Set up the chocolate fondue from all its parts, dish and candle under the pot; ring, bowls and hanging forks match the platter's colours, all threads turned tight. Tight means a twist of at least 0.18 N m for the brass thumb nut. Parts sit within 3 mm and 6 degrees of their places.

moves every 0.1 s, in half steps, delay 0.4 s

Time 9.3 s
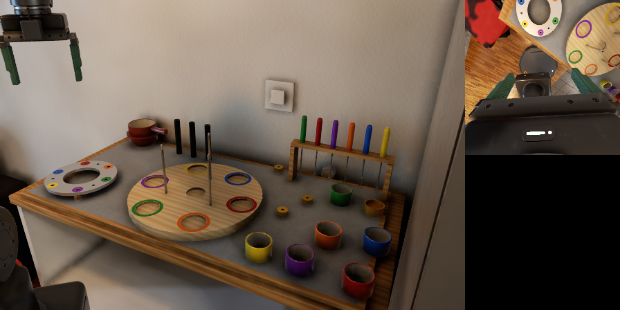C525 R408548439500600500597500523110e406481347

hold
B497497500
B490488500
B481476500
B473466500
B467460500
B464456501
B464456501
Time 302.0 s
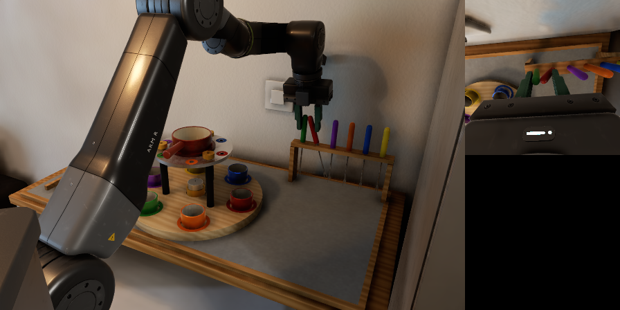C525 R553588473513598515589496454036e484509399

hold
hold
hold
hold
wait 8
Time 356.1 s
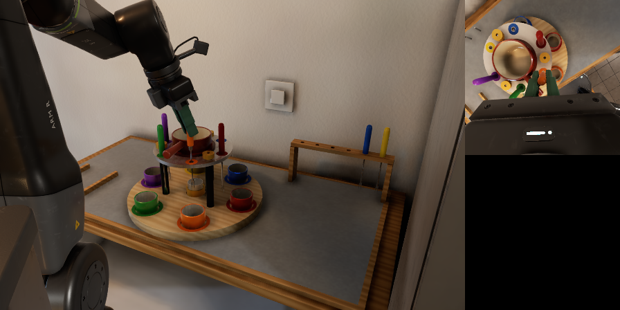C525 R482576432529594518554500416013e446481341

hold
R500502500500500500510
hold
hold
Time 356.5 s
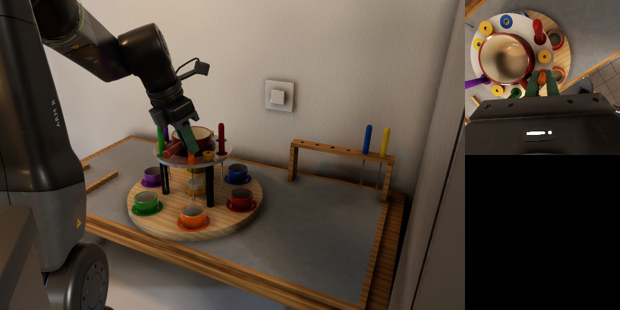C525 R482584432529594519554500416013e446481345

hold
hold
hold
hold
hold
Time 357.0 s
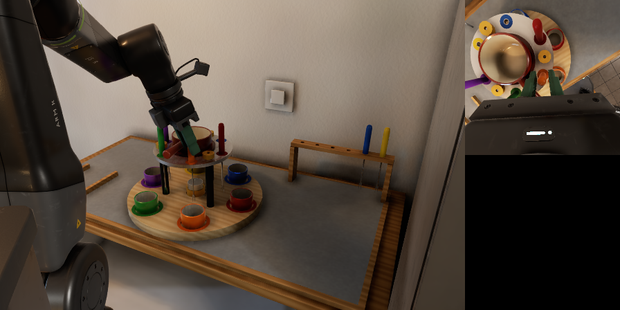C525 R482584432529594519554500416023e446481345

R497482499500500500506
R497462499
R499436498
R502418499
R504430500
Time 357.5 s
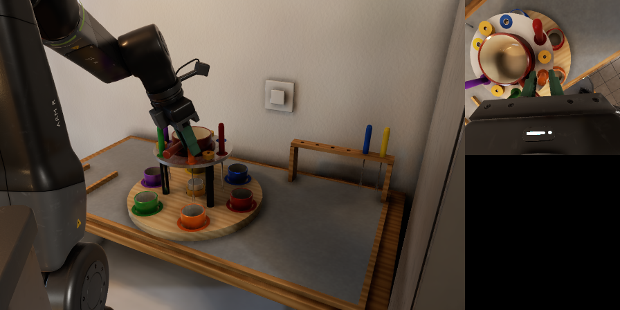C525 R482584432529594519554500416023e446481345

R514454503
R545478510
R576494519
R595502523
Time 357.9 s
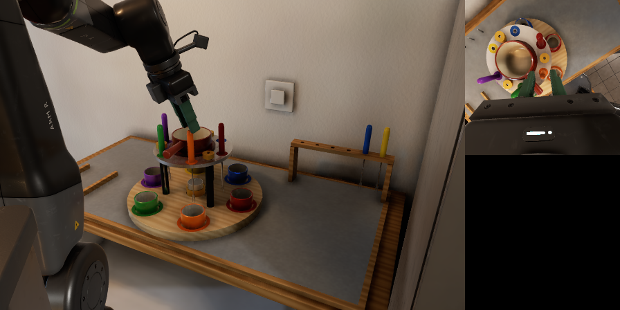C525 R482568432529594519555501416029e445481337

R602506524
R604508524
R604510524
R605510526
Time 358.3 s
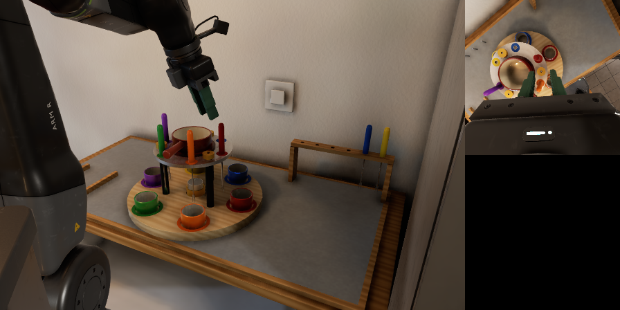C525 R497565435528594519554500416029e447481344

R605510526
R604508524
R603508522
R602508524
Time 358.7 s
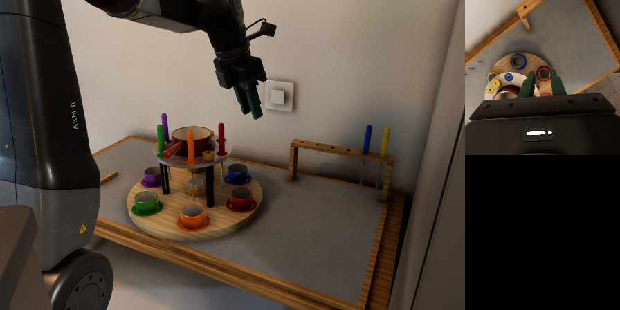C525 R518567440528594519554500416029e452483354

R602508524
R601508523
R601506523
R602506524
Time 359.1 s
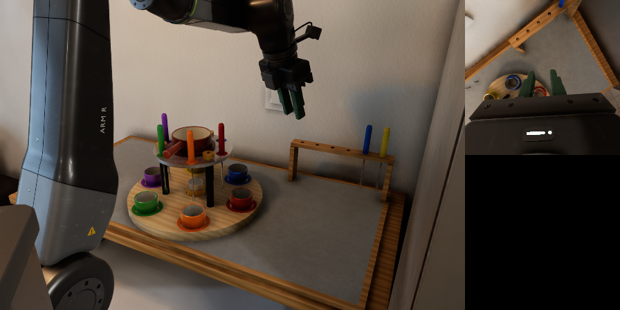C525 R544569447528594519554500416029e467489371

R601508523
R596508520
R582510517
R552528512
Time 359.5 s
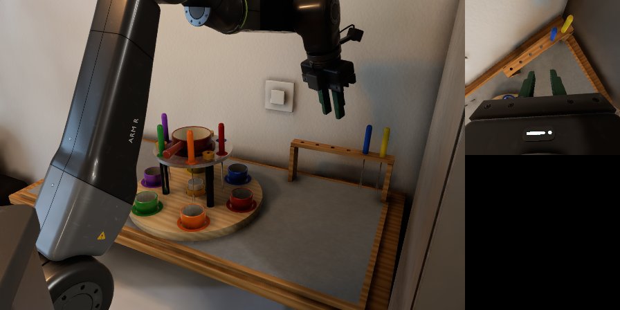C525 R568571453528594519554500416029e482498382

R524546506
R506556500
R499560498
R497552497
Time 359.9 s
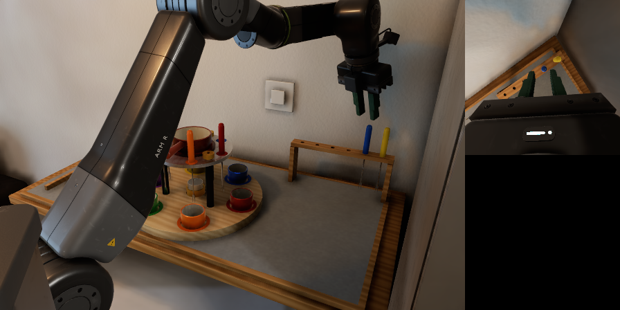C525 R586576457528594519554500416029e495509391

R497538497
R499520496
R499504498
hold
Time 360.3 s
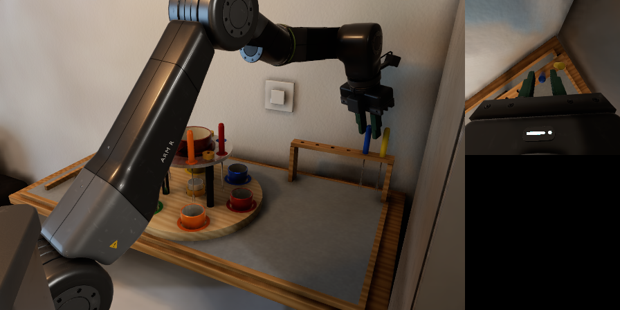C525 R587589457529594519554500416029e497512392

hold
R497498499
hold
hold
R497498497
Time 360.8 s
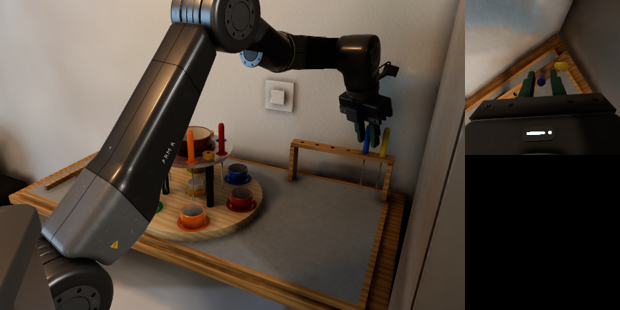C525 R587591457529594519554500416029e498512393

hold
hold
hold
R499498498500500500479
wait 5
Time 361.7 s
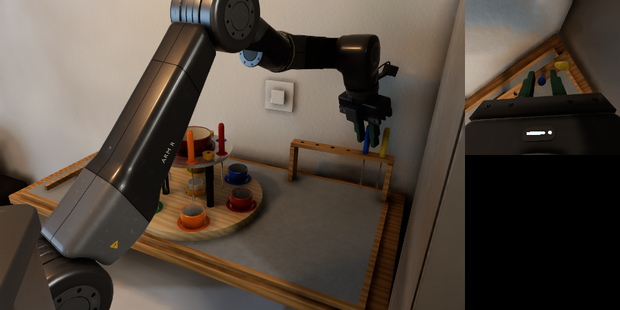C525 R587591457529594519554500416029e497512393

hold
R497498497500500500504
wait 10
R499482496
R499460496
R499430496
R499408496
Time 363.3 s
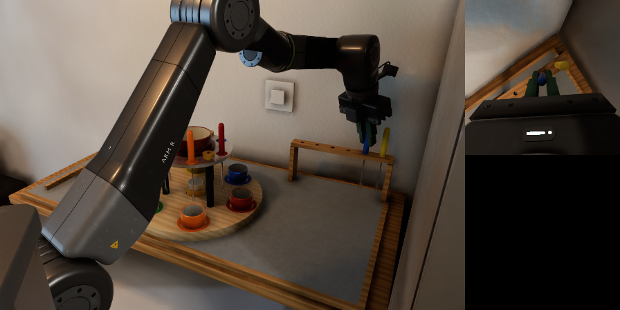C525 R587591457529594519554500416013e497512393

R497398499
R495402498
R485422500
R468448500
